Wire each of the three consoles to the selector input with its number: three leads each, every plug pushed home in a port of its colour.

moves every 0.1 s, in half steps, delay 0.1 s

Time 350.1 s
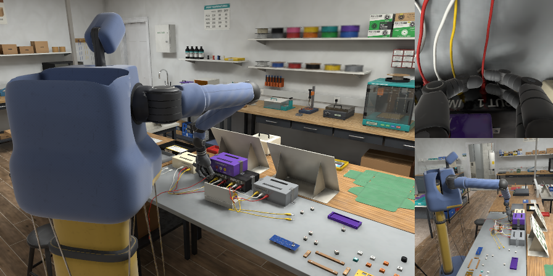C518 R495718722516597516432499574009t500483658i515514659m485516660e549569652

Rt500497500i500505500m500503500
Ri500501500m500501500
R496496498
R491484493i500499500
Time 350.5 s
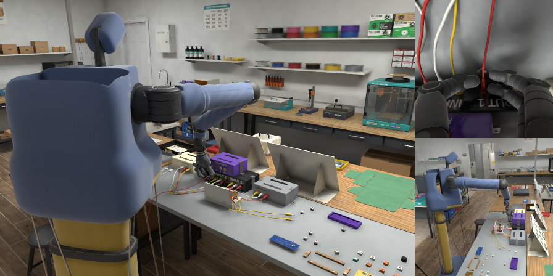C518 R495717722516597516432499574016t500480658i515519660m485518660e549569652

R484468483498500502500
R473458473489500511500
R466456461480500518500
R466462461478500520500
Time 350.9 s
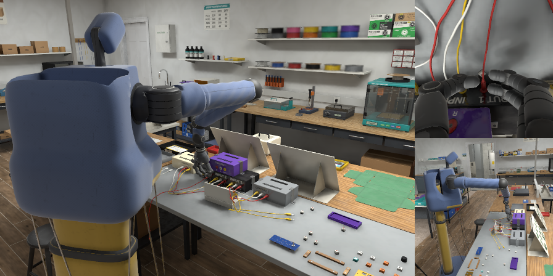C518 R490710716508599509432499574015t500480658i515518660m485518660e552566649

R471470469482500518500e509492493
R482484482489500511500
hold
hold
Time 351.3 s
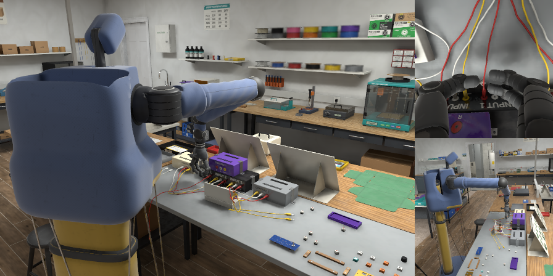C518 R486706712500600501432499574015t500480658i515518660m485518660e553564648

hold
hold
R481492508
R458488520
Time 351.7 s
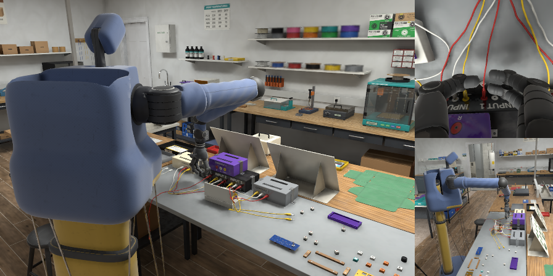C518 R484706712500600500432500574015t500480658i515518660m485518660e552564649

R433490535
R416496545500498498500e430508559
R407500550500496498500e420510560
R403502550500496500500e417516559
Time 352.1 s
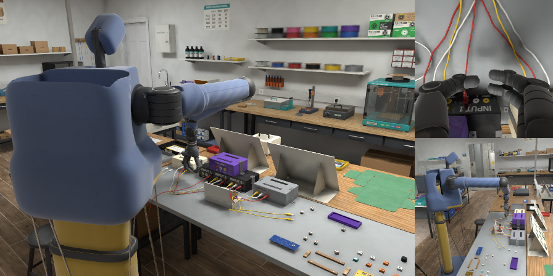C518 R468705722500600500431500573015t500480658i515518660m485518660e538565660

R405506550e415516555
R406510548502498500500
R405504552502498500500
R405508550500496500500
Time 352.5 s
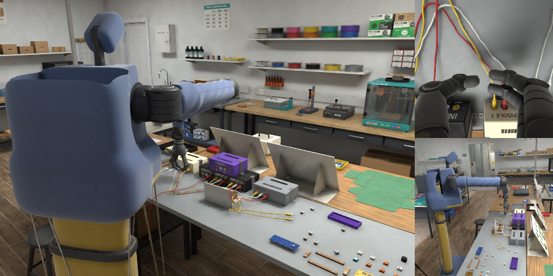C518 R447707733500600499430501572015t500480658i515518660m485518660e519569672

R405510550e402520542
R404512548502498500500
R406512548
R412512547502498500500
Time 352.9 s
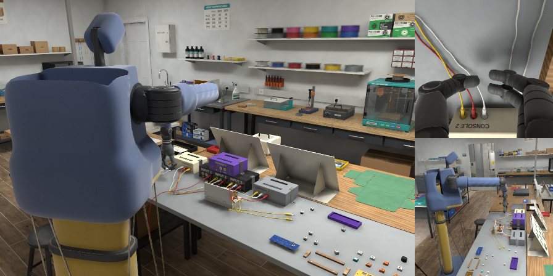C518 R426711745500600499429501570015t500480658i515518660m485518660e497574680

R431512537
R450510523502498500500e439518512
R475504511e468508505
Re490506501
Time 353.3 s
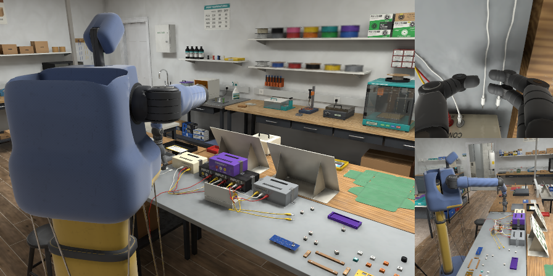C518 R415713751500600499428501569015t500480658i515518660m485518660e484577683

hold
R498498498
R498500500502500500500
R511506513502500502500
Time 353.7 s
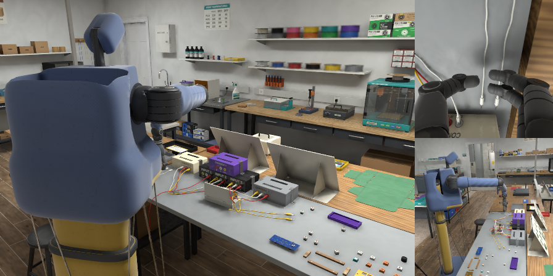C518 R415713751500600500428500569015t500480658i515518660m485518660e484577683

R529512529504502504500
R544520542505502506500
R549524545505500506500e504520498
R544528540506502503500
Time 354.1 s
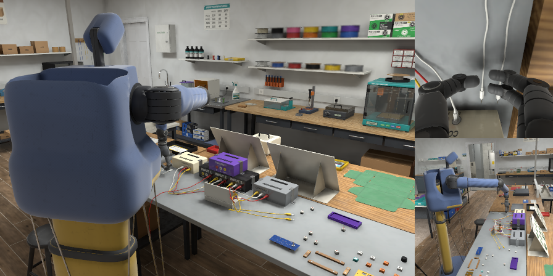C518 R424718760497600502428496570015t500480658i515518660m485518660e487581682

R531528533506502503500
R518528518
R505522506
R498512498
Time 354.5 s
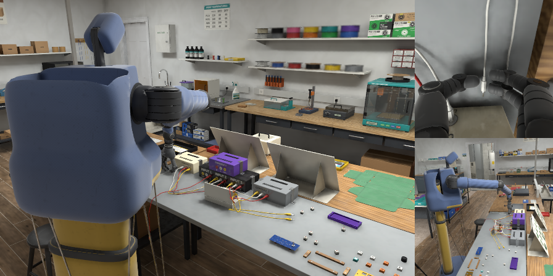C518 R429724765495600504429493570015t500480658i515518660m485518660e487585681

hold
Rm500500501
hold
hold
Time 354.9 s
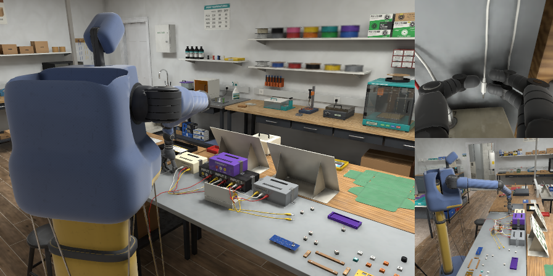C518 R429724765495600505429492570014t500481658i515518660m485517659e488585681

hold
R498500496t500504500i500496500m500497501
Rm500496501
Rt500504500i500495500m500496500
Rt500504500i500495500m500495500
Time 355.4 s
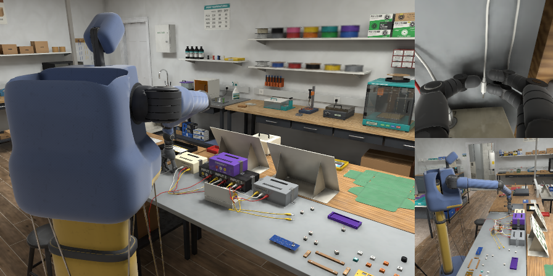C518 R429724765495600506429492570008t500484658i515515660m485514660e488585681

Rt500500501i500495500m500501500
Rt500498500i500495500
Ri500495500
Ri500495500
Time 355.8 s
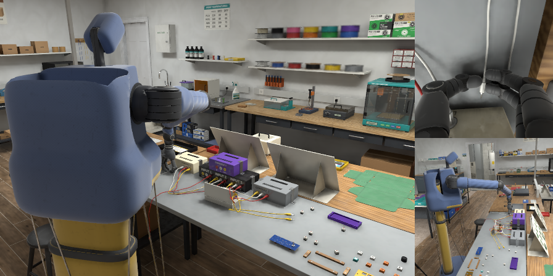C518 R429724765495600505429493570005t500484658i515510660m485514660e488585681

Ri500495500
Ri500495500
Rt500502500i500499499m500499500
Rt500504499i500499498m500497499
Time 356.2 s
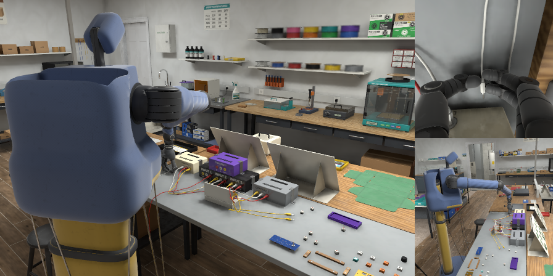C518 R429724765495600505429493570004t500483658i515505660m485514660e488585681

R498498498
R498492498i500499499
R498486496m500498500
R498482496t500501500i500499500m500499500
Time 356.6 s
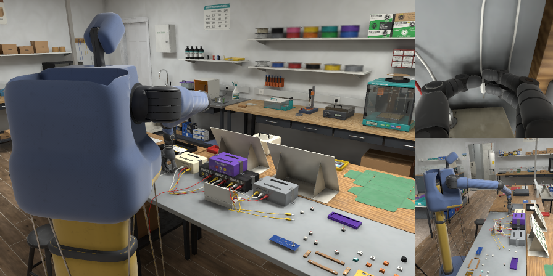C518 R429724765495600505429493570002t500485658i515505659m485513659e488585681

R498480498
R498478498t500502500
R498478498m500498499
R498486498
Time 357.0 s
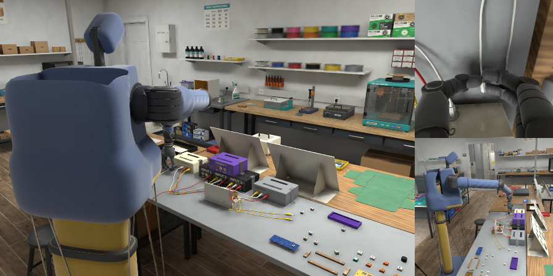C518 R429720765495600505429493570002t500485658i515506660m485514660e489582681

hold
R498496498
hold
R498492498
R500474496
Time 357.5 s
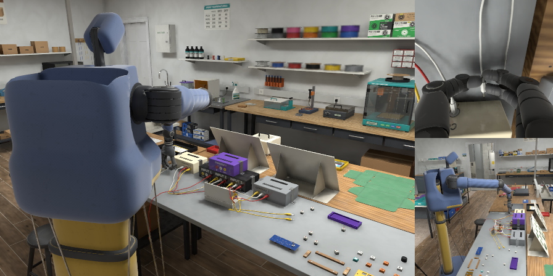C518 R429719765495600505429493570002t500485659i515506660m485514660e489582681

R501450494e510472501
R509422487e526452499
R520406478498500498500e536440494
R533404465497500494500e541438492
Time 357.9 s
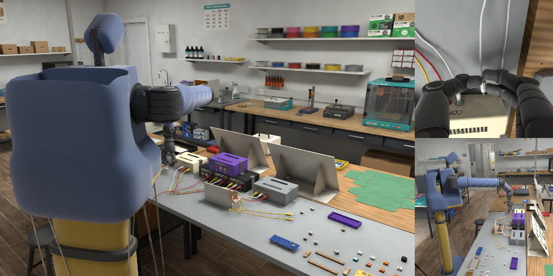C518 R431706763495600505429493570002t500485659i515506660m485514660e497570680

R546412453495502492500e547440487
R557426444493502491500t500502499i500498499
R566442437493502489500m500497499
R571460430493504487500t500503499e546460479
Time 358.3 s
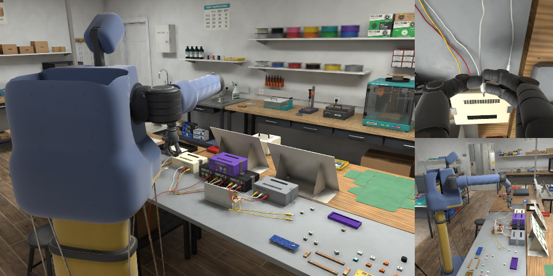C518 R442689752501600503430498571002t500485659i515506660m485514660e511558675

R575476428491504487500t500503498i500497498
R579494426490502485500
R581512427490502485500
R578528432491502487500e534508482
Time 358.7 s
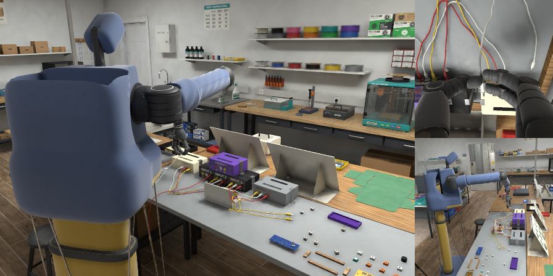C518 R460685737511599499431509572001t500486659i515506660m485513660e522553670

R576544436493502487500e529516485
R567562445495502488500t500503499i500498499e521532490
R558576454495502490500
R547588469495502494500
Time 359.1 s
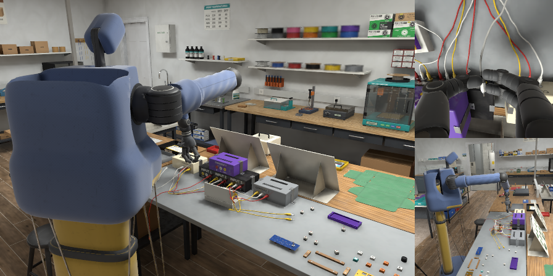C518 R476697724519598494434517573001t500486659i515506660m485513660e528558667

R536594480498500496500t500502499m500498499
R521576492e494552503
R508554497e487536507
R502526500m500497499
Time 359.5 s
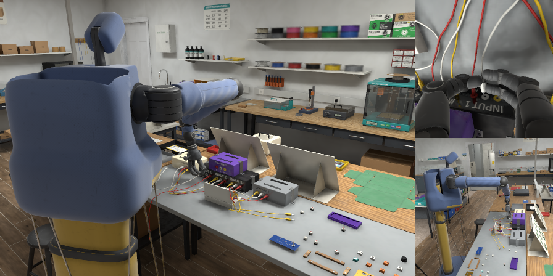C518 R483716721521597492434520573001t500486659i515506660m485513660e528569667

Rt500503499
hold
Rt500502499
hold
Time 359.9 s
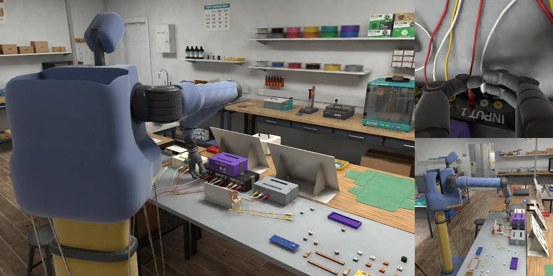C518 R484718721521597492434520573001t500486659i515506660m485513661e528569667

R505496506502498498500
R511496511
R511496511502498498500
R509498507
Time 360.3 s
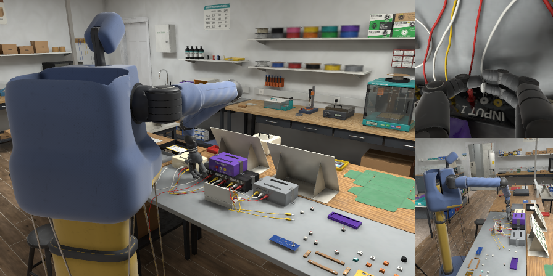C518 R485718723522597493434520572001t500486659i515506660m485513660e528569667

R505496506
R503496506
R503496506
R502498504
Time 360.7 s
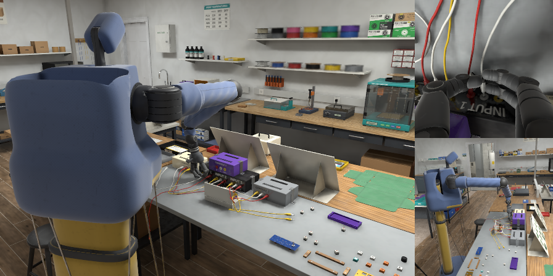C518 R487718725523597494433520572001t500486659i515506660m485513660e528569667

hold
hold
R500496500t500503498i500497499
Rt500506497i500495498m500495498
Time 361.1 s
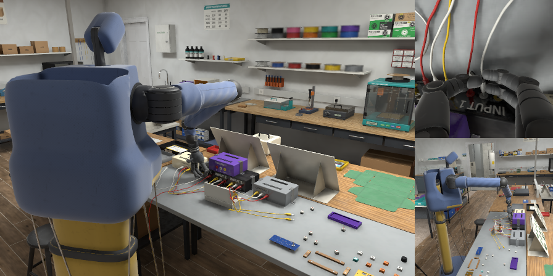C518 R487718725523597494433520572001t500485659i515506660m485513661e528569667

R502496502t500509495i500493496m500492496
R502496504t500513492i500490494m500489494
R507496507t500514491i500489493m500487493
R509496509t500516490i500488492m500486492
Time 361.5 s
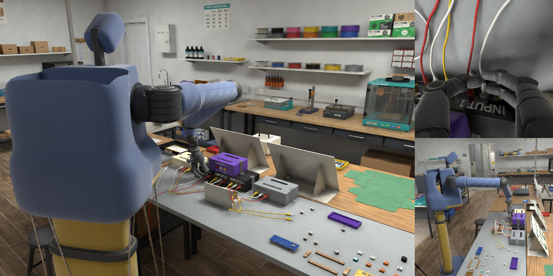C518 R488718726523597494433520572000t500486659i515504660m485513661e528569667

R509496509t500517489i500487492m500484492
R511496511
Rm500484491
Rt500518488
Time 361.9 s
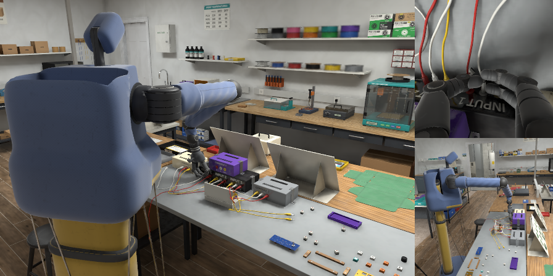C518 R489717727523597494433520572000t500487659i515503660m485513661e527570667

R502496502i500486491
R500496498
R498496496
hold
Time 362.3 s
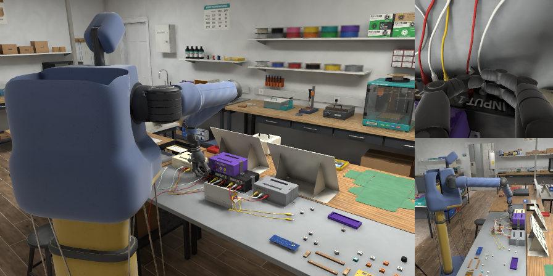C518 R489717727523597494433520572000t500487659i515503660m485513661e528569667

R498496496
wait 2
Rt500516489i500489492m500485491
Rt500507494i500499496m500492495
Rt500497498i500510499m500501498
